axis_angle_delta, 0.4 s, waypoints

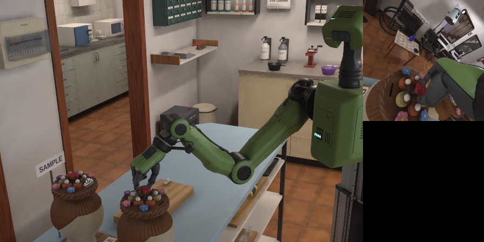R 668 -162 1090, 11 -20 -97, 96 28 5, 15, tips 12 25 124, 16 65 125, 7 45 62, -10 43 55. Base. Camera 979 1012 1734, -33 -88 -33, -93 36 -3

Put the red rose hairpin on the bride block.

position: -0.1 0.0 -0.1; rotation: -0.14 0.99 0.03 0.9; gripper: 1.7; thumb: 0.0 -0.2 0.0; index: 0.2 0.3 0.0; middle: 0.0 -0.1 0.1; ring: 0.0 -0.1 0.0
